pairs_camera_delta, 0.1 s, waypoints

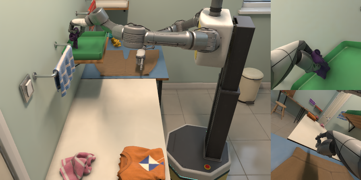R 45 -178 1891, -7 95 29, -23 27 -94, 0, tips 27 85 102, 31 119 131, 5 43 70, -11 41 63. L -377 -338 1465, -40 70 59, 89 45 7, 5, tips 16 -36 134, 17 -67 136, 7 -47 79, -11 -44 71. Base. Camera 984, -1 -82 -57

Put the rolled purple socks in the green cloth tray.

R: position x=+0 y=-1 z=+0 thumb thumb_x=+0 thumb_y=+1 thumb_z=+0 index index_x=+1 index_y=+0 index_z=+0 middle middle_x=+0 middle_y=+0 middle_z=-1 ring ring_x=+0 ring_y=+0 ring_z=+1 | L: position x=+8 y=+7 z=+5 rotation rx=-0.2 ry=-0.1 rz=-0.3 grip=-5 thumb thumb_x=+1 thumb_y=-9 thumb_z=-2 index index_x=+2 index_y=+9 index_z=-3 middle middle_x=+1 middle_y=+0 middle_z=-4 ring ring_x=+0 ring_y=+0 ring_z=-4 | base forward=+0 left=+0 turn_left=+0.0
